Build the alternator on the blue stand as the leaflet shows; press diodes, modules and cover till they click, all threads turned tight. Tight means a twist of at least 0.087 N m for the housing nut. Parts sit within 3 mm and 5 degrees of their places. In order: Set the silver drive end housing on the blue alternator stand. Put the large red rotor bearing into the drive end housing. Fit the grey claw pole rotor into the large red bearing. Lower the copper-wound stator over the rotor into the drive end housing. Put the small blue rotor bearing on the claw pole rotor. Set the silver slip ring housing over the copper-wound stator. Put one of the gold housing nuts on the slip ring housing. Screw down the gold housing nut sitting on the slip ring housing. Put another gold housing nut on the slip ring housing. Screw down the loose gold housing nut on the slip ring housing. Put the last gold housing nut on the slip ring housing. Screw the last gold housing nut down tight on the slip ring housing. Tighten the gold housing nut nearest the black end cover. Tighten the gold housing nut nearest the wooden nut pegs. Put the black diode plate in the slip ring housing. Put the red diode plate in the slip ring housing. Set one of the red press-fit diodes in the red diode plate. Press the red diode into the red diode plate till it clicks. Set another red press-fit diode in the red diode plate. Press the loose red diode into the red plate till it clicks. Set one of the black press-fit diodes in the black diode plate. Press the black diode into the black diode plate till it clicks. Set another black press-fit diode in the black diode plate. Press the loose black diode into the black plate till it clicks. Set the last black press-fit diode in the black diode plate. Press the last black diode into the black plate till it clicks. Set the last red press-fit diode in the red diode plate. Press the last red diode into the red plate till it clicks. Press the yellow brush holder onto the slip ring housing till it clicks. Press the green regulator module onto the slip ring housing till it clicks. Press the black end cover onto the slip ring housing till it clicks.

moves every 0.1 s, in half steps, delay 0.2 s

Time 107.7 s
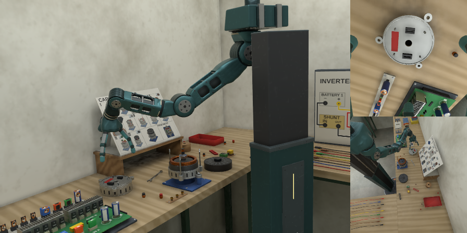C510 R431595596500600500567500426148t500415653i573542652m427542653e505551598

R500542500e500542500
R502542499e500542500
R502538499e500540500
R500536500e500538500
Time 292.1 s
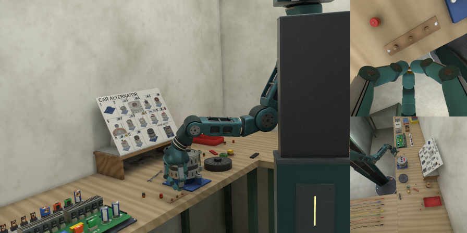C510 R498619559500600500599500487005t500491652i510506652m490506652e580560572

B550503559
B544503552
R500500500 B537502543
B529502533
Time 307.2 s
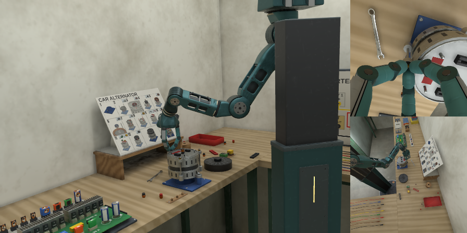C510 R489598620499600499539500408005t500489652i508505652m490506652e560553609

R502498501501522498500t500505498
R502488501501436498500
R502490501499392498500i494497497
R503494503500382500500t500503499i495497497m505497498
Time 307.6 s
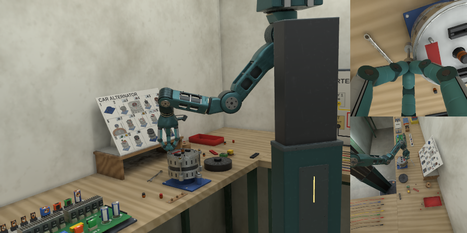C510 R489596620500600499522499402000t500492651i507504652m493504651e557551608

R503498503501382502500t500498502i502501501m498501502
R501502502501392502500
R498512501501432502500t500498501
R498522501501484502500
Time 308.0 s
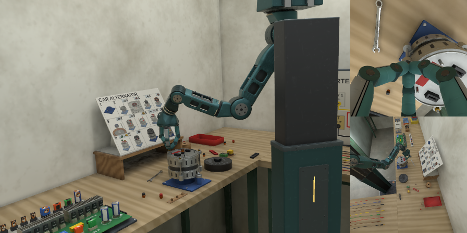C510 R489596620501600500588499452003t500490653i508505652m492505652e567558612

R502522501500546500500
R505520503499592496500
R502514501499614496500t500502499
R502512501501620498500
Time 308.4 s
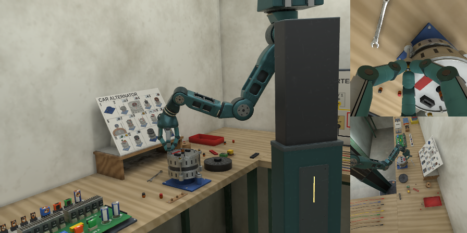C510 R489598620499600499575500434007t500487654i509505653m490506652e566557611

R502510501501620498500t500504498
R501508502503604497500
R500498500503524497500m503498499
R500488500502436499500t500503499m505497498
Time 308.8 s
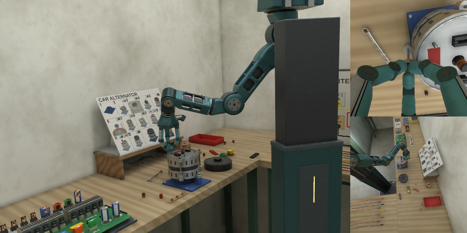C510 R489598620499600499502499400006t500489653i508504651m488507654e554548608

R502488501500394500500t500503499
R505492503502386501500t500503499m504498498
R504498501502384501500t500499500m500500499
R501502502500392500500t500499501m499500500
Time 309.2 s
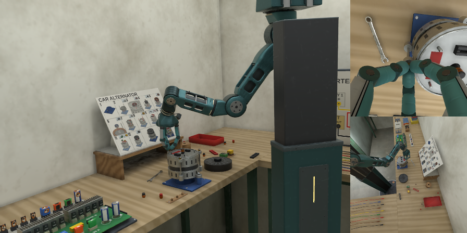C510 R489596620500600499561499421002t500492652i509505653m492505652e563555610

R499514502500432500500
R499522502501484502500
R502520499500544500500t500499500
R504516501499592498500
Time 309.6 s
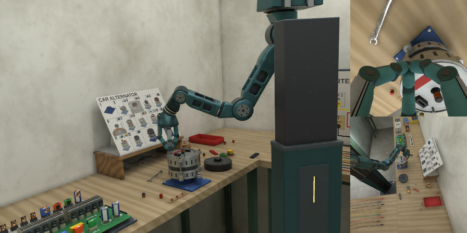C510 R488597620499600500592501460005t500490653i509505653m491505652e568558613

R504512501499614498500
R502512501501620498500i498499499
R502510499501620496500t500503499m503498500
R502506499501606498500
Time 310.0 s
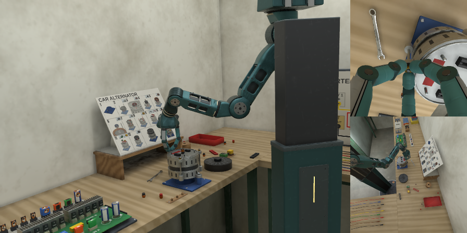C510 R489598620499600499540500409006t500488653i508505652m489507653e561553609

R500498500501524498500t500503499
R500488500501436498500i501500501m505497498
R502488501502394499500t500503498i500500501m505497498
R505492503501386502500t500503499
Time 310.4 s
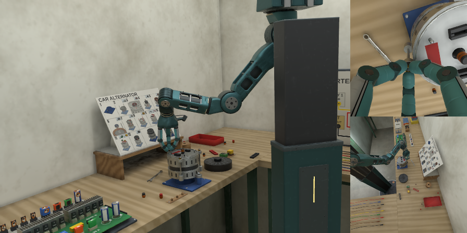C510 R488597620500600499523499403005t500489653i509505652m490506653e557551609

R505498503501384502500t500499500m500500499
R501500502502392501500m499501500
R498502501502432501500
hold
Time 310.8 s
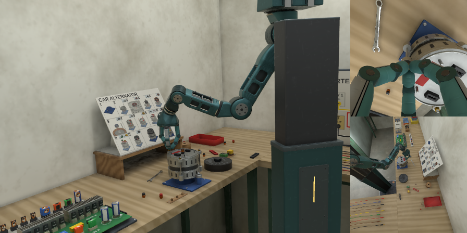C510 R489596620500600500588500453003t500490652i509505653m492505652e567558612

hold
hold
hold
hold
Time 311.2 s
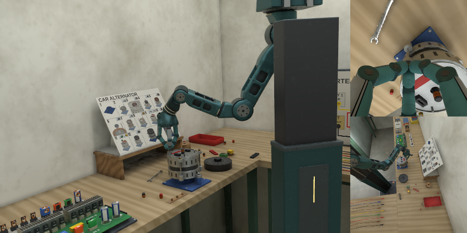C510 R489596620500600500593501462003t500490652i508505653m492505652e568558613

R501512502
R500522500499508498500
R502520499499548498500
R502516501499592498500
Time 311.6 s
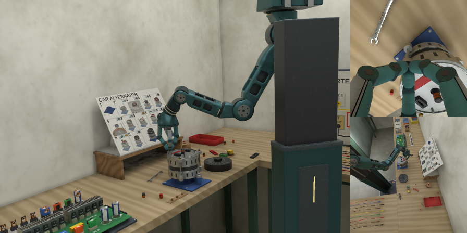C510 R489597620499600500592501460004t500490652i509505653m492505652e568558613

R502514501499612498500t500502500i500500499
R502512501499618498500t500503499
R502510499501618498500t500503499
R500506500501602498500m504498500
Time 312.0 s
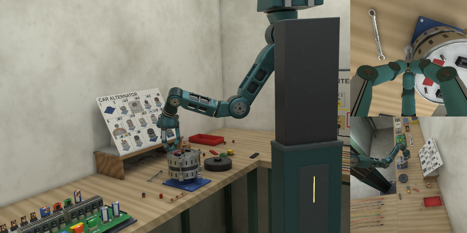C510 R489598620499600499539499408006t500488653i508505652m489507653e561553609

R500496500501522498500t500503499
R500488500501436498500i501501502m505497499
R502488501502394499500t500503499m505497498
R504492501500384500500
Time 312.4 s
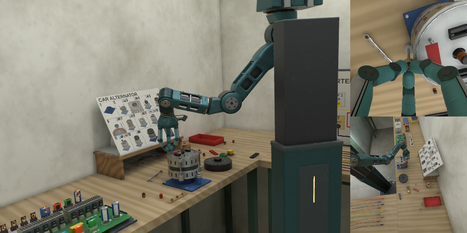C510 R488597620500600499523499403005t500490652i509505652m490506654e558551608

R504498501500384500500t500499501i499500500m501499499
R501502502501392502500t500499500m500500499
R499514502501432502500t500499500m499501499
R499522502500484500500m499501500
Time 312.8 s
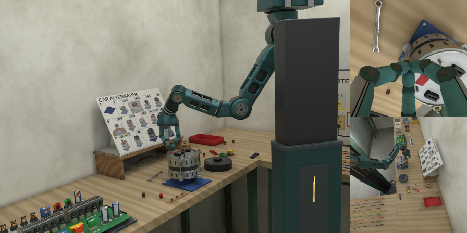C510 R489596620500600500588500452003t500491653i509505653m492504653e567558612

R502520499499544498500
R502518501499592498500
R501518502499614498500m498501503
R501518502501620498500i500500499m497502503
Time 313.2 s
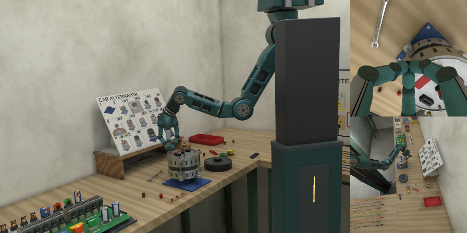C510 R489597620499600499575500434003t500490652i509505653m493504650e566556611

R501516504501620496500
R503512503501604496500t500500501m496502504
R504502505503524497500
R502490501501436498500
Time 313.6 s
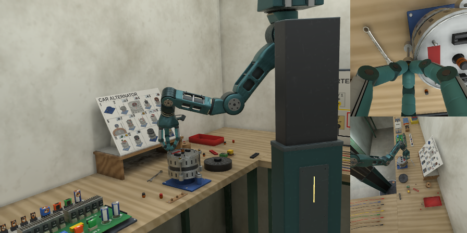C510 R489597620499600499502499400005t500489653i509505652m490506653e555548608

R504488501502394499500
R504492501502386499500t500501499m502499498
R504498501502384499500m502499498
R501502502501392502500
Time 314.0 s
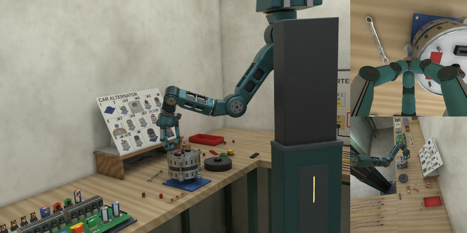C510 R489596620501600500561499421006t500490653i509505652m490506654e563555610

R499514502501432502500
R499522502500484500500
R502518501499544498500
R504514501499592498500
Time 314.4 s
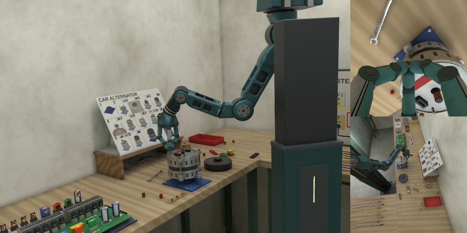C510 R488597620499600500592501460005t500490653i509505652m490506653e568558613

R504514501499614498500
R502512501501620498500t500503499m502499500
R502510501501622498500i500500501
R502506501501604498500t500503499
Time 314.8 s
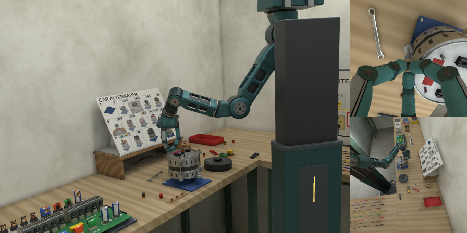C510 R489598620499600499540499408006t500488653i508505651m490506653e560553609

R501498502501524498500t500503499m503498499
R501488502501436498500t500503499i501501502m504498499
R502488501502394499500t500503498m504498498
R504492501502384501500t500502499
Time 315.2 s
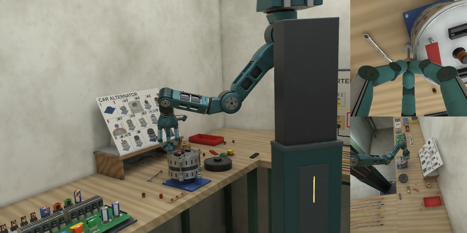C510 R488597620500600499523499403005t500490653i509505653m491505653e557551609

R505498503502384501500t500499500i500500499m500500499
R501502502500392500500m499501500
R498502501500434500500i500500499
R499500502501476502500
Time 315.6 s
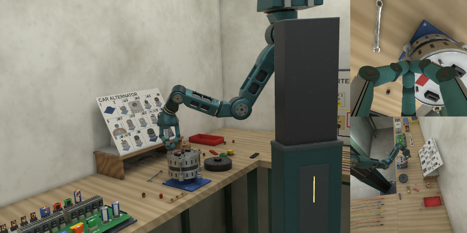C510 R489596620501600500588499453003t500490652i509505653m492505652e567557612

hold
hold
R502500499
hold
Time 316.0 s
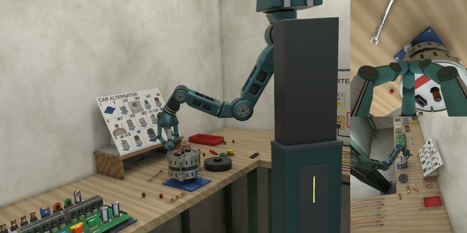C510 R489596620500600500593500462004t500490652i509505652m492505652e568558613

R500508500
R500518500
R502520499499526498500
R502518501499572498500m499500501
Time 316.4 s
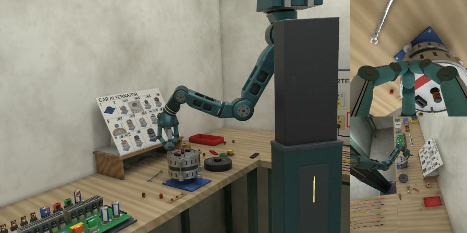C510 R489597620499600500593501462003t500490652i509505652m492505651e569558613

R502516501499606498500
R501512502501616498500t500505498i497498498m504498498
R500510500501618498500t500509496i493496496m508495496
R502508499501620498500m509494495
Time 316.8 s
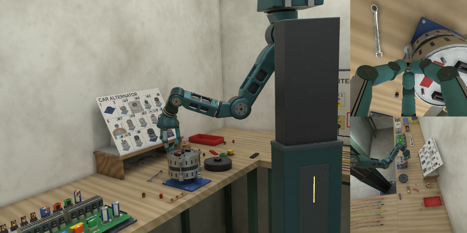C510 R489598620499600499549500413006t500489653i508505652m489506652e562554610

R500500500501568498500t500506497i496498499
R501490502501474498500i497499499m509494495
R502486501499408498500i496498499m508495496
R505492503500386500500i495497497m504498498
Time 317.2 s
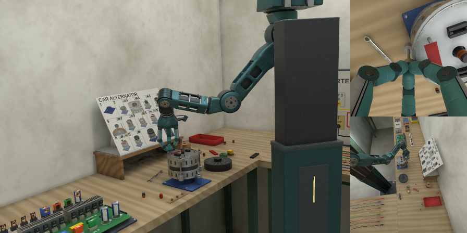C510 R488597620500600499512499401000t500493651i506504651m494504650e556550608

R505496503501382502500t500496502i502501502m497502503
R502500501501384502500t500497502
R498508501501410502500i502501501m498501502
R496518501501456502500
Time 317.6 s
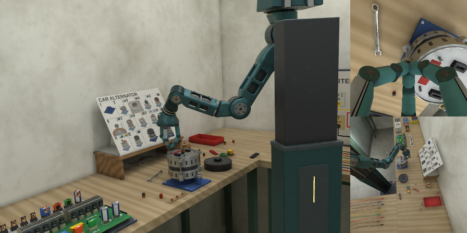C510 R489596620501600500583499445002t500491652i508505652m492505652e567557612

R500520500500514500500
R504516501499572498500
R504514501499606498500
R502512501501618498500
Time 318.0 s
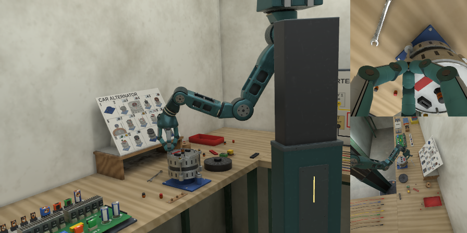C510 R489598620499600499581500442006t500488653i509505652m490506653e567557612

R502512501501620498500
R502510501501620498500t500503499
R502502501t500503498m503498499
R501492502501476498500i502501502
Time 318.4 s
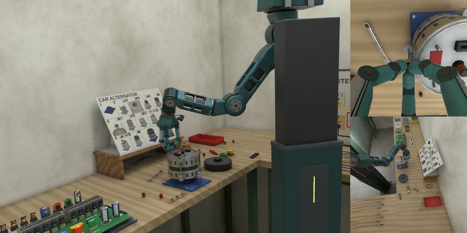C510 R489598620499600499509499400005t500488653i508504651m489506653e556549608

R501486502502410499500t500503498
R505490503502388499500m503498499
R506496500502384499500t500500501i499500500m501500500
R502500501501384502500t500499501m499500500
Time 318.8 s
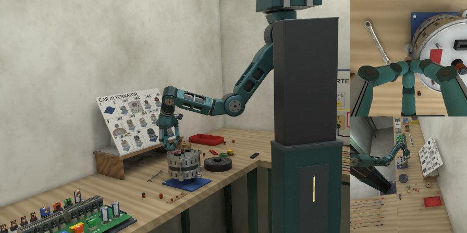C510 R489596620500600499552499415003t500491651i510506653m492505652e562554610

R499508502501410502500
R499518502501456502500
R500520500500514500500i500500499
R504516501499572498500
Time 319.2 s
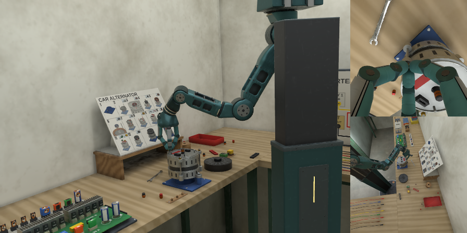C510 R489597620499600500592501462004t500490652i509505653m491505652e569558613

R504514501499606496500
R502512501499618498500
R502510501501620498500
R502508499501620498500t500503499i500500501m502499500
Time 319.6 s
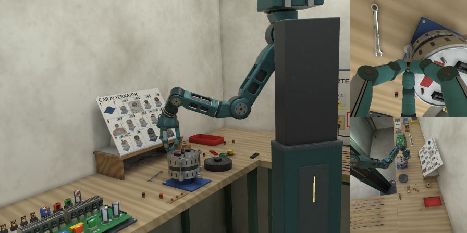C510 R489598620499600499550499413006t500488653i508505651m490506652e562554610

R500502500m503498500
R501490502503476497500i501501502
R502486501501410498500t500503498m504498499
R504490501502388499500
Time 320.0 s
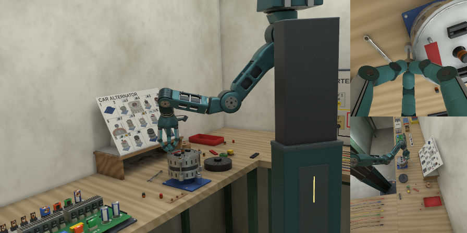C510 R488597620500600499513499401005t500490653i509505653m490506653e556550608

R505496503501384502500t500499500m500500499
R502500501501384502500m499500500
R499502502501410502500
R499502502501456502500
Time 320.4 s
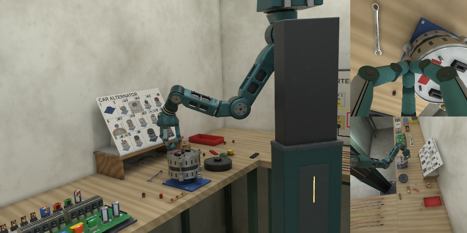C510 R489596620500600500584500445003t500490652i509505653m492505652e567557612

hold
hold
hold
R502512499
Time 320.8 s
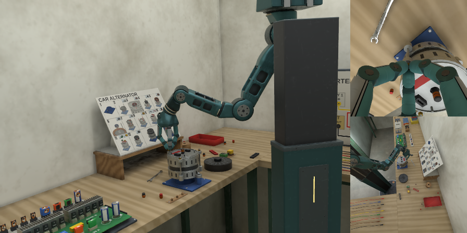C510 R489596620499600500593501462004t500490652i509505653m492505652e569558613

R500522500499508498500
R500518500499548498500
R502514501499592498500
R502514501501614498500i500500499
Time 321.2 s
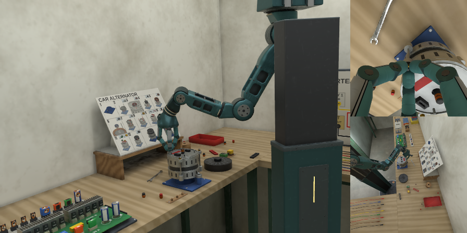C510 R489598620499600499586500449005t500489653i509505653m491505653e568558612

R502512501501618498500t500503499
R502510499499618498500
R500506500501604498500m503498500
R500496500501524498500t500504499i499499500m505497498
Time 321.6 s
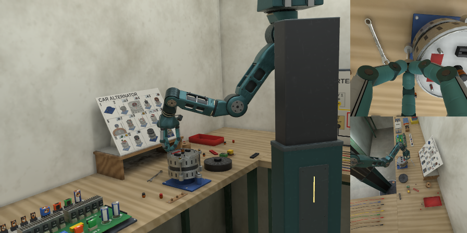C510 R489598620499600499519499402005t500489653i508504651m489506653e558551609

R501488502501434498500t500506497i495497497m508495495
R502488501501392498500i493496496
R504492501500386500500t500501499i498499499m501499499
R504498501501384502500t500498501i502501502m498501502
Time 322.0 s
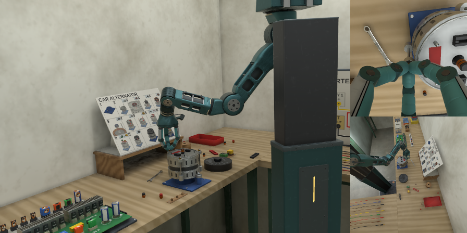C510 R488596620501600499543499410000t500492651i507504651m493504651e560553609

R501504502501392502500
R499514502501432502500
R499520502500484500500
R502518499499544498500
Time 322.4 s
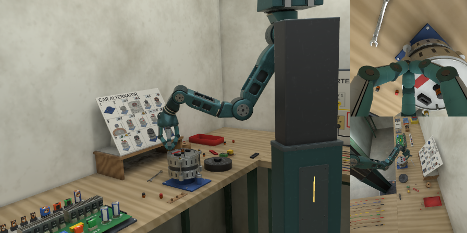C510 R489597620500600500592500461004t500490652i509505653m491505653e568558613

R504514501499592498500
R504514501499614498500
R502512501501620498500m501499499
R502510499501620498500t500502499m502499499
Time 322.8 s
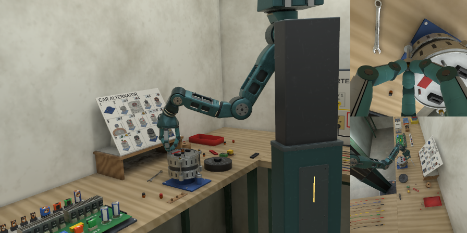C510 R489598620499600499559500419006t500488653i508505652m490506653e563555610

R500508500501604498500t500502499
R500496500501524498500t500502499m503498499
R501488502501436498500t500502499i502501501
R502488501502394499500t500502499m503498499
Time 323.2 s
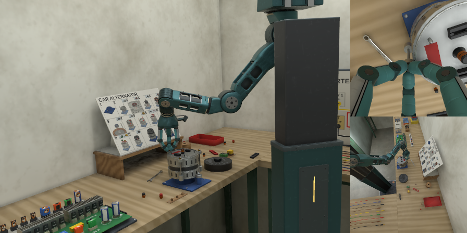C510 R489597620499600499505499400005t500489653i508505652m490506653e555549608

R505492503502386501500t500501500m501500500
R505498503502384501500t500500501
R502502501500392500500
R498514501500432500500t500499500m499500500
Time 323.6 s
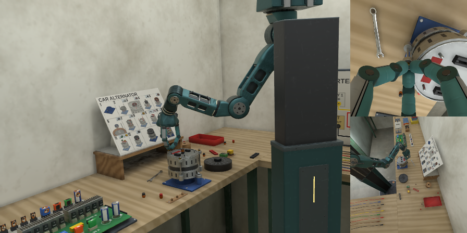C510 R489596620500600500577500436003t500491652i509505652m492505652e566557611

R498522501501484502500
R500518500500546500500
R504514501499592498500i499500500
R504512501499614498500
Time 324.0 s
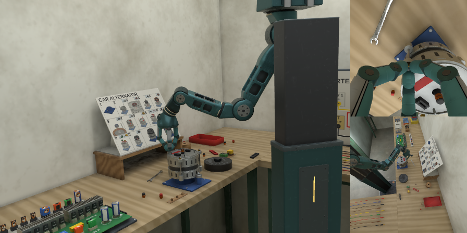C510 R489598620499600500586500449006t500489653i510506653m491505652e568558612

R502510501501620498500t500502499i498499499
R502510499501620498500t500506497i495497497m507496497
R501506498501604498500t500506497i494496496m509495496
R500496500501524498500t500505498
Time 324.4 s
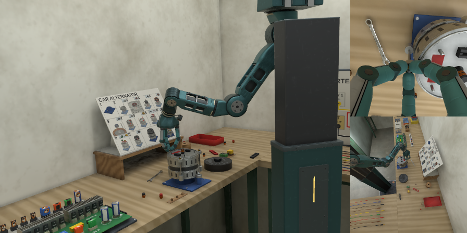C510 R489598620499600499519499402005t500490652i507504651m489506652e557551608

R501486502501436498500
R503488503502394499500
R505492503502386501500
R504500501500386500500t500497502i503502502m497502502
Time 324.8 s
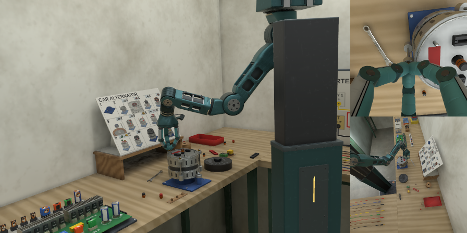C510 R488596620500600499543499410000t500493651i506503650m494503650e561553609

R501502502500392500500
R498500501501432502500t500498501
R498500501501476502500
hold
